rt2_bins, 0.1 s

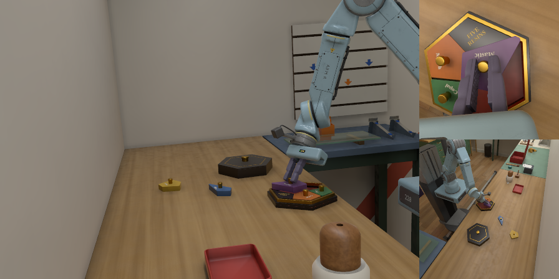R 505 -76 57, 52 35 -78, 55 -84 -1, 12. Camera 827 1020 404, -10 -97 -20, -99 12 -7

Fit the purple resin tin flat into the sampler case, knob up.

0 128 128 126 128 128 128 255
